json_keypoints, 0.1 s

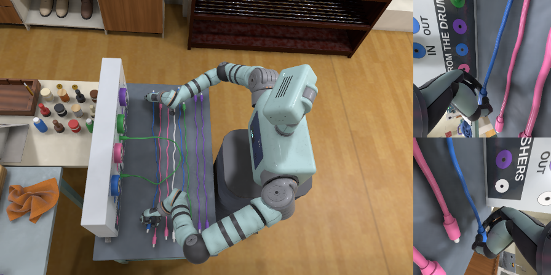R 488 -412 28, 1 -66 -75, 100 1 0, 4, tips 14 26 90, 15 50 91, 6 36 54. L 486 245 29, 14 64 -75, -97 22 1, 5, tips 15 -26 90, 16 -49 92, 6 -37 54. Base. Camera 414 456 1382, -13 -42 -90, -99 4 12
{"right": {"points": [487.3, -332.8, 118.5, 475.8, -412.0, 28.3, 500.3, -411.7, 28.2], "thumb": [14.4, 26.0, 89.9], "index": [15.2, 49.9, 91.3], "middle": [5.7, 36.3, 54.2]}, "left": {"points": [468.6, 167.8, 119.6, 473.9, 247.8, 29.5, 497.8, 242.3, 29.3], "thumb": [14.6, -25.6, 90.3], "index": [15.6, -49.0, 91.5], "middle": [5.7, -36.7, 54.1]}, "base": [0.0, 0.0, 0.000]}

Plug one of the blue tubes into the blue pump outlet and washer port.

{"right": {"points": [484.7, -332.3, 131.1, 478.6, -411.3, 40.3, 498.6, -410.1, 40.2], "thumb": [14.6, 29.8, 88.4], "index": [15.4, 45.9, 89.0], "middle": [5.7, 36.8, 53.6]}, "left": {"points": [466.1, 168.0, 128.6, 476.6, 247.1, 38.4, 495.9, 241.9, 38.3], "thumb": [15.3, -30.2, 88.2], "index": [16.7, -44.0, 89.5], "middle": [5.7, -37.1, 53.5]}}
